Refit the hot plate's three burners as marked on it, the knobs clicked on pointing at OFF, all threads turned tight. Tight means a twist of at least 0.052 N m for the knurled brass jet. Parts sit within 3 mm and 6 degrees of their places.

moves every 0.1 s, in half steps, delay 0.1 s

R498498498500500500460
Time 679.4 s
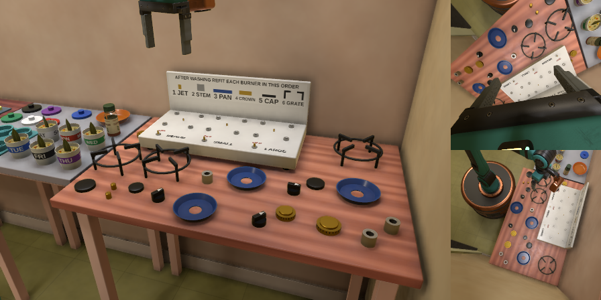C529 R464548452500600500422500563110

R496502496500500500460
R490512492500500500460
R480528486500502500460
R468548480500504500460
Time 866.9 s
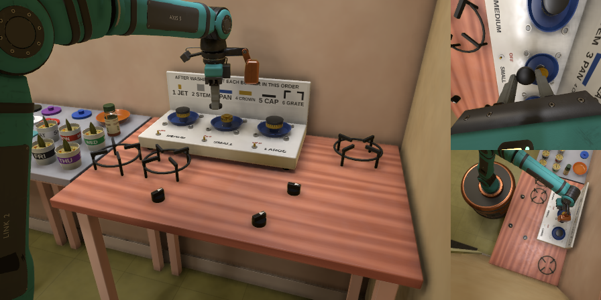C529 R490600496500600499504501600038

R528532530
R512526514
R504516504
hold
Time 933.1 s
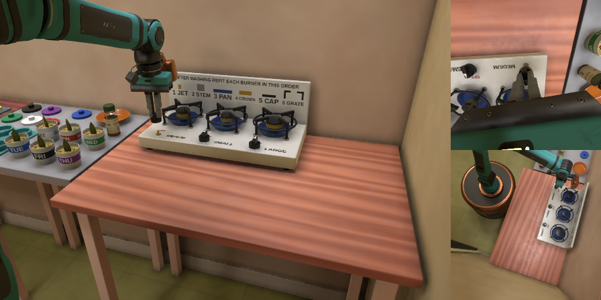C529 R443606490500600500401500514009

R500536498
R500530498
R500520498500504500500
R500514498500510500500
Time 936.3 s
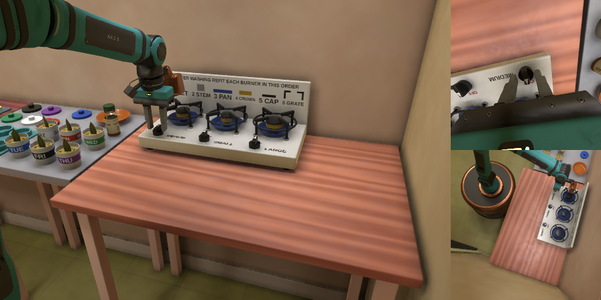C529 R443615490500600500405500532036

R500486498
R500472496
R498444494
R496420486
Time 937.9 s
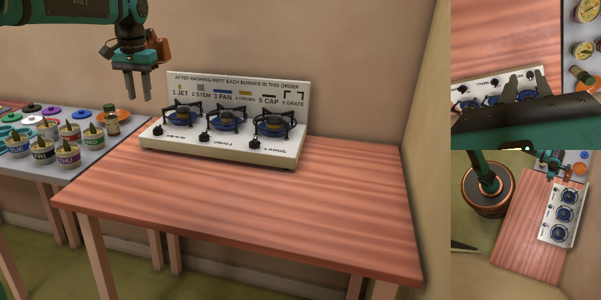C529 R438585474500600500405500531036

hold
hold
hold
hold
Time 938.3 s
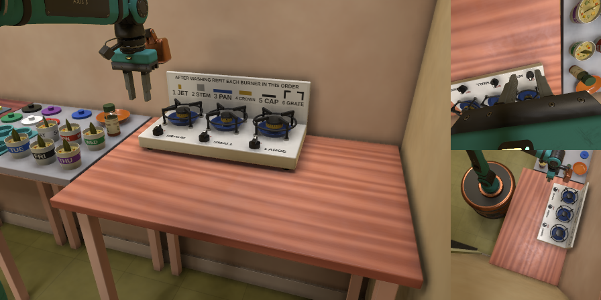C529 R438585474500600500405500531036

hold
hold
hold
hold
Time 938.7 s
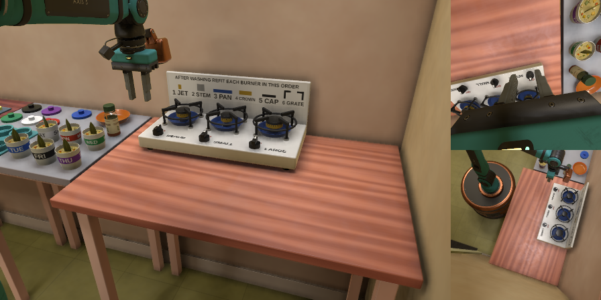C529 R438586474500600500405500531036

done
